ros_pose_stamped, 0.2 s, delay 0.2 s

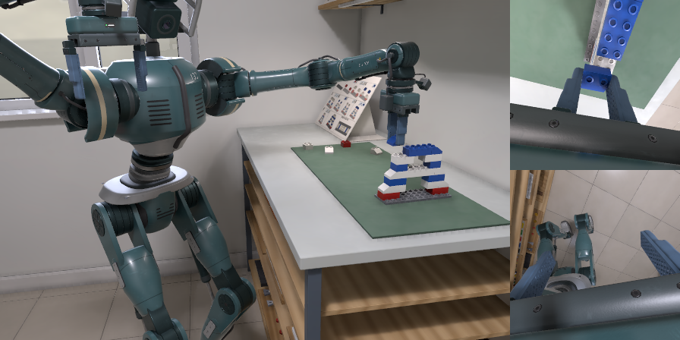R 315 -273 1194, 0 0 -100, 0 -100 0, 110. L 571 356 1013, -1 1 -100, 82 -57 -1, 31. Base. Camera 1012 -618 1266, -67 68 -31, 72 69 -4
right_pose: {position: {x: 0.3148, y: -0.2730, z: 1.1938}, orientation: {x: -1.000, y: 0.000, z: 0.000, w: 0.000}}
right_gripper: {position: 0.1100}
left_pose: {position: {x: 0.5714, y: 0.3557, z: 1.0129}, orientation: {x: -0.885, y: -0.466, z: -0.001, w: 0.008}}
left_gripper: {position: 0.0307}
base: {forward: 0.0000, left: 0.0000, turn_left: 0.000}

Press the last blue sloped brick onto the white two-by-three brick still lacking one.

right_pose: {position: {x: 0.3146, y: -0.2726, z: 1.1937}, orientation: {x: -1.000, y: 0.000, z: 0.000, w: 0.001}}
left_pose: {position: {x: 0.5770, y: 0.3490, z: 0.9984}, orientation: {x: -0.887, y: -0.461, z: -0.002, w: 0.006}}
left_gripper: {position: 0.0000}
base: {forward: 0.0001, left: -0.0001, turn_left: 0.000}
